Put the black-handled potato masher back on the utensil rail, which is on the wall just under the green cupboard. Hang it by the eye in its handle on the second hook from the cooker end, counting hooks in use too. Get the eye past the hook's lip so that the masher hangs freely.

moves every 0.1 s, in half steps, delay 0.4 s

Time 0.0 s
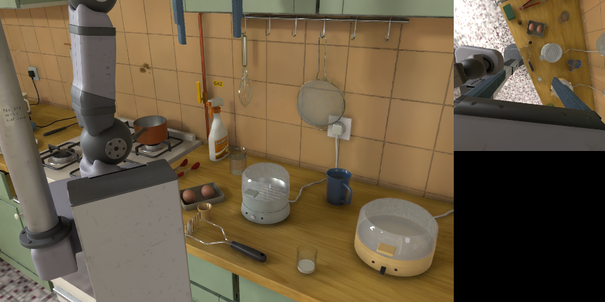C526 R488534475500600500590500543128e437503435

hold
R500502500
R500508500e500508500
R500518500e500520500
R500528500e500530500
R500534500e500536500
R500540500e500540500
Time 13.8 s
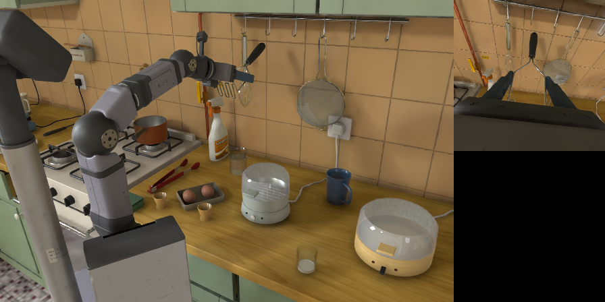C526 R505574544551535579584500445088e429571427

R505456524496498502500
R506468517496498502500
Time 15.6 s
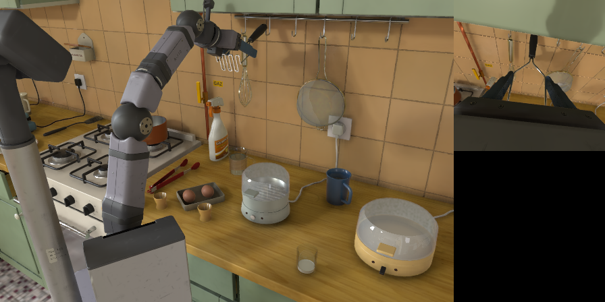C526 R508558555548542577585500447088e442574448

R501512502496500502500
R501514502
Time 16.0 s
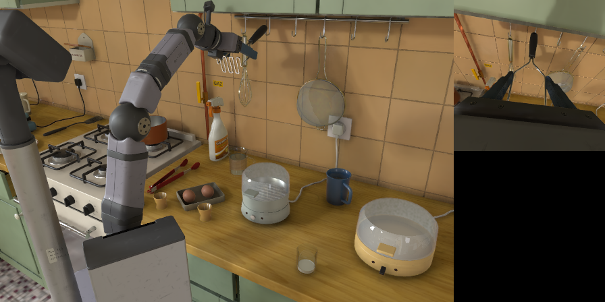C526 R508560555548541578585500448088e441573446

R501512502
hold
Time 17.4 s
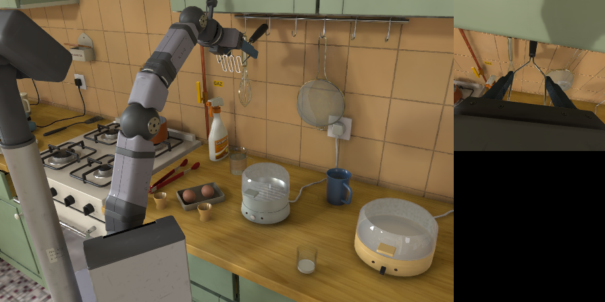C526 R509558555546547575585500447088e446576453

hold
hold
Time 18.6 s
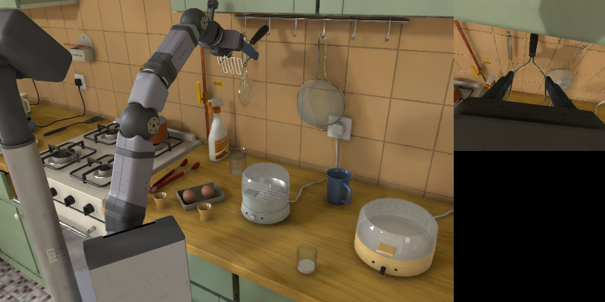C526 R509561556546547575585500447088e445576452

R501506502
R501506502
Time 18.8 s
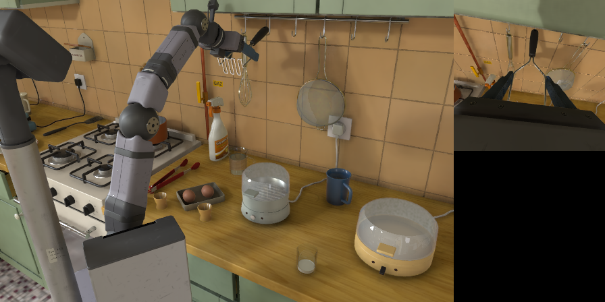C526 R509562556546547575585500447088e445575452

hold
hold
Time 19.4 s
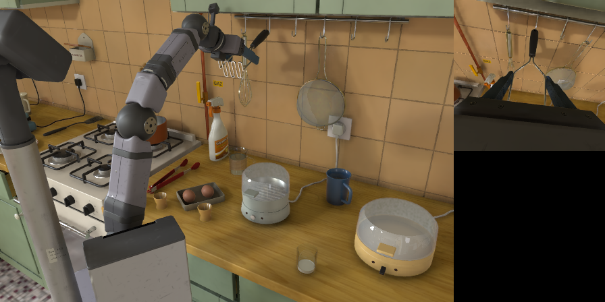C526 R509564556546547575585500448088e444575451

R507536514521500487500
R512538514522500487500
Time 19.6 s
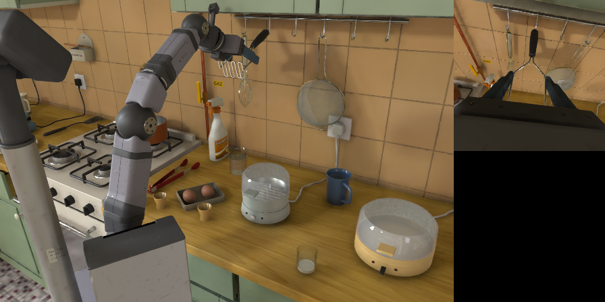C526 R509564556546547575585500448088e444575451

R515540521526500485500
R516540523528500484500
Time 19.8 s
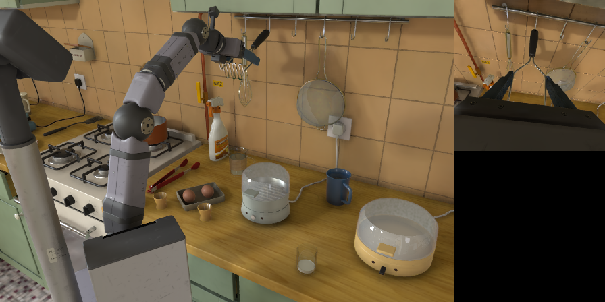C526 R510567558549541577585500447088e441573445

R514538524526500485500
R518538527528500484500
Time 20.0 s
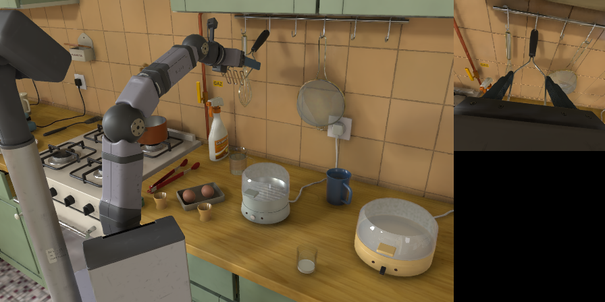C526 R512571560550531581585500447088e438572441

R521538532528500484500
R522538534529500483500
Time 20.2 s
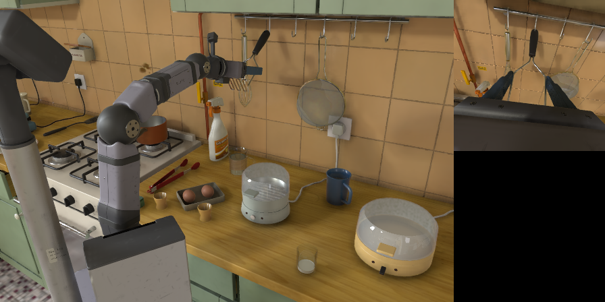C526 R513575562552519583585500447088e437572439

R522534536529502483500
R526532538528502484500
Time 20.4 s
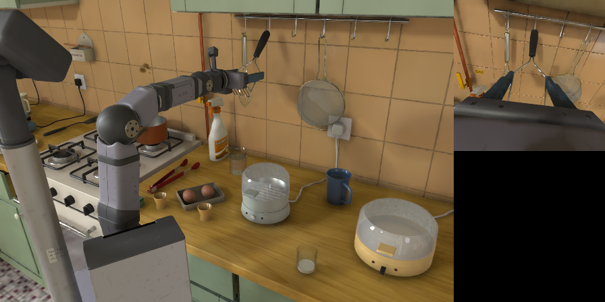C526 R515579565553507585585500447088e438572440

R527530540528500484500
R528528542528500484500
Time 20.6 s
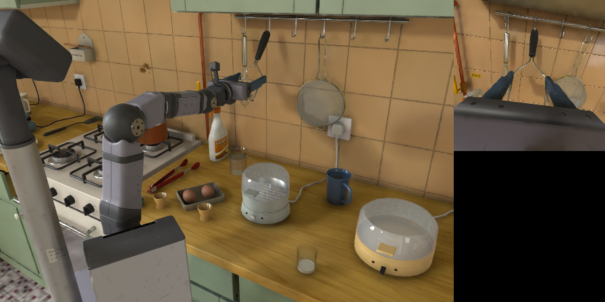C526 R517583569552492585585500448088e441573446

R529524544528502484500
R530522546528502484500
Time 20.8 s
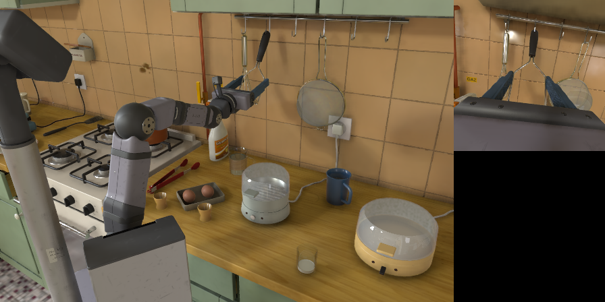C526 R520586574552478583585500447088e446576454

R528518542526500485500
R522516536521500489500
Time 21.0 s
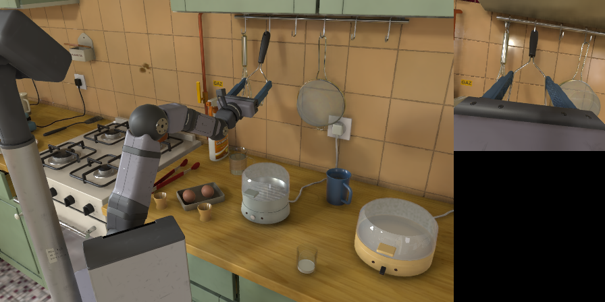C526 R523589578549465580585500448088e452581463

R517512525516500492500
R511510517509500495500
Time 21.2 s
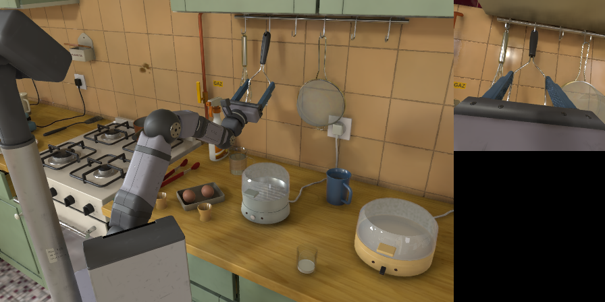C526 R526591583546452575585499447088e458590473

R506510508
R504510503501500502500
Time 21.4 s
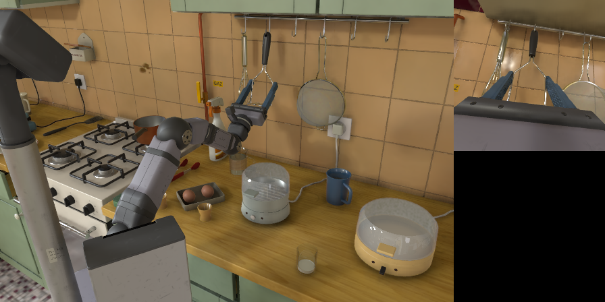C526 R529592587543444570585499447088e462598480

hold
hold
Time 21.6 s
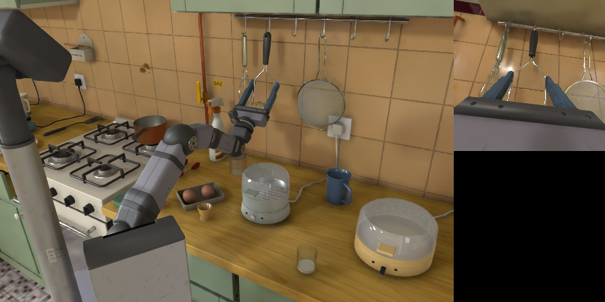C526 R530592589541440568585499448088e464602483

R501500502500500500500
hold
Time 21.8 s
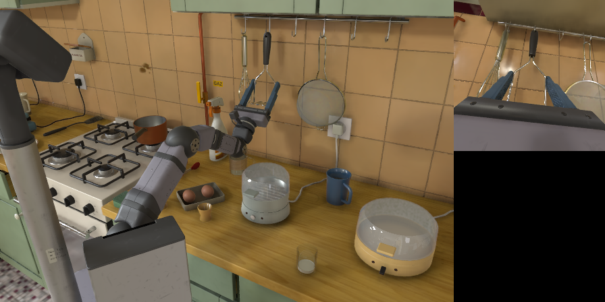C526 R530592589541439568585499448088e465603483

hold
R500500500
R500500500500500500500
hold
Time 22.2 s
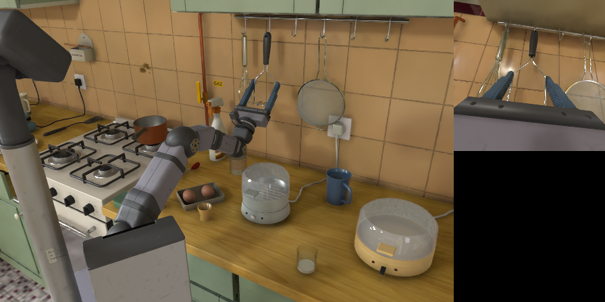C526 R530592589541439568585499448088e465603483

hold
hold
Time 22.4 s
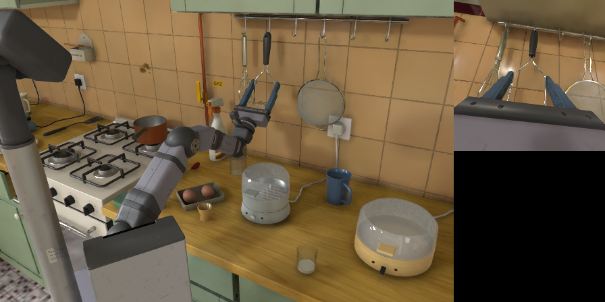C526 R530592590541439568585499448088e465603483

R500500500500500500518
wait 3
R499500498
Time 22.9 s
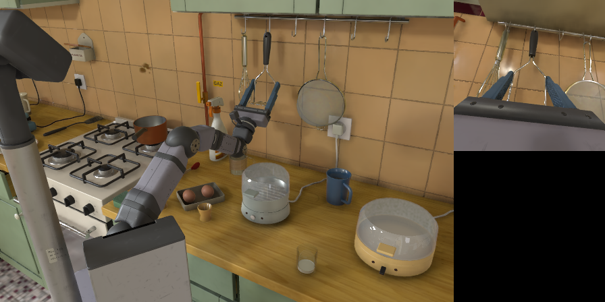C526 R530592590541439568585499448089e465603483

R495504491496500502500
R490508480494502505500
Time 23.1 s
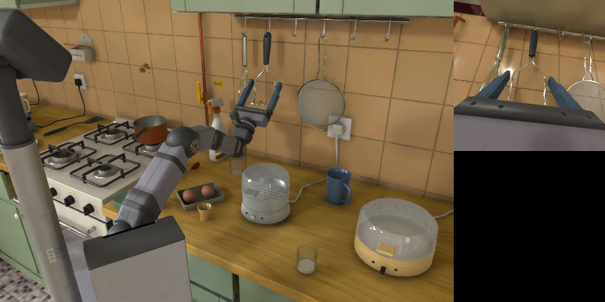C526 R530592590541439568585499448106e465603483

R480508465490502507500
R471508456487500509500
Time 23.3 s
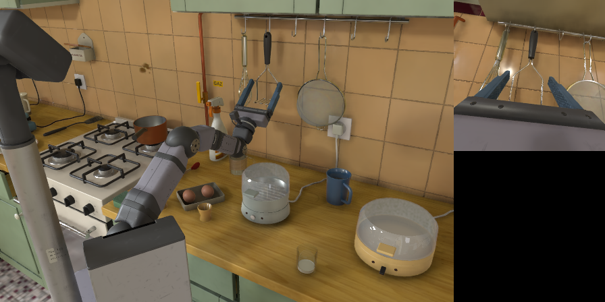C526 R530592589541439568585499448106e465603483

R464506442483500511500
R461508437483500511500
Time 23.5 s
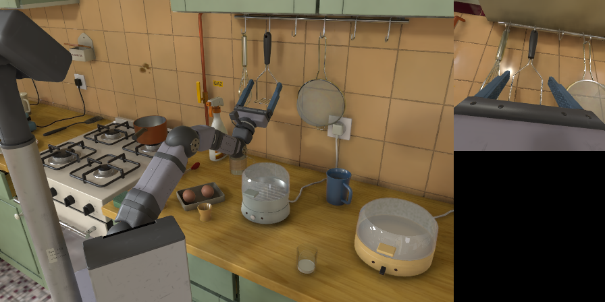C526 R529593588542441569585499447106e463600481

R466506441485500510500
R473506455487500509500
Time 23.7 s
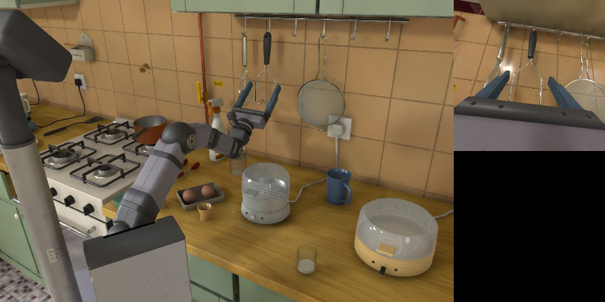C526 R527594584544445571585500447106e460593476

R483504471491500505500
R489504483495498503500
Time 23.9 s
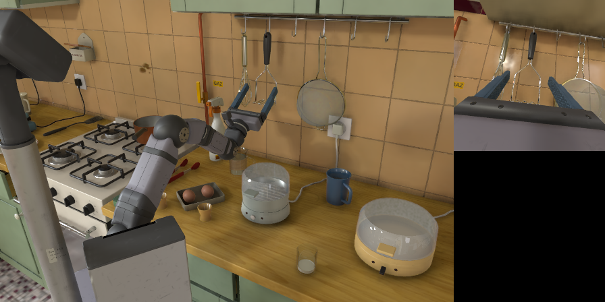C526 R523595577546451574585500447106e455586469

R496502493
hold
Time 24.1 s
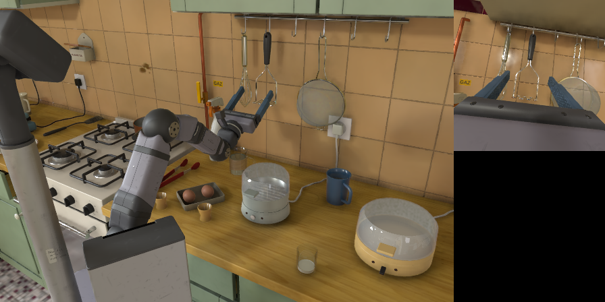C526 R518595570548458577585500447106e452581463

hold
hold
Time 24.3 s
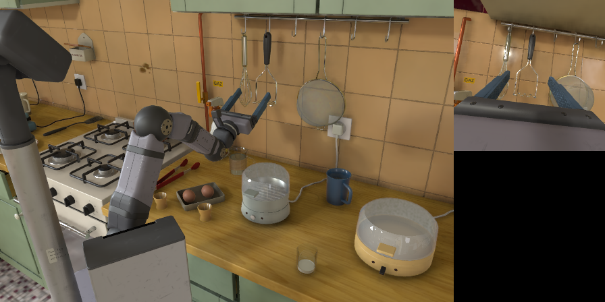C526 R517596568548461578585500447106e450580461

hold
hold
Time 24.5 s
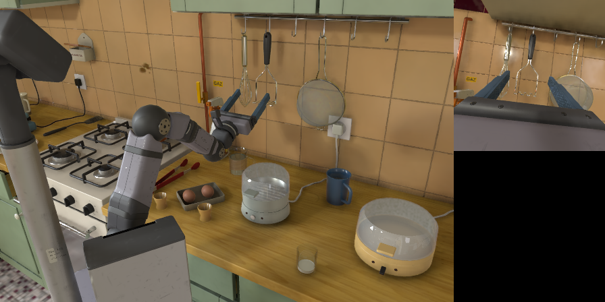C526 R517596568548461578585500448106e450579460

hold
hold
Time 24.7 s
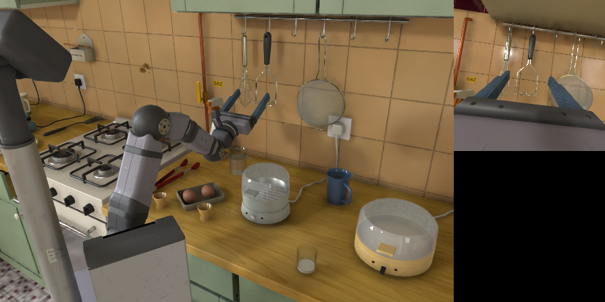C526 R517596568548461578585500448106e450579460

hold
hold
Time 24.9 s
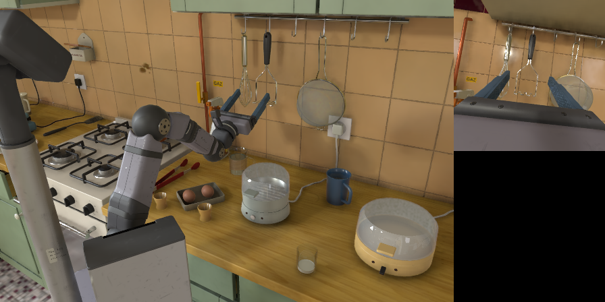C526 R517596568548461578585500448106e450579460

hold
hold
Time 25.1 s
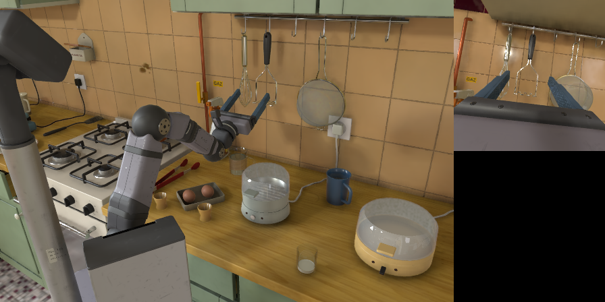C526 R517596568548461578585500448106e450579460

hold
hold
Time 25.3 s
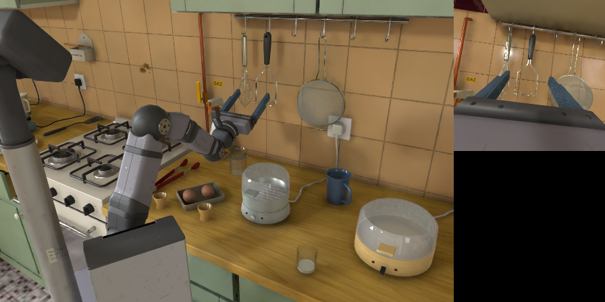C526 R517596568548461578585500448106e450579460

done
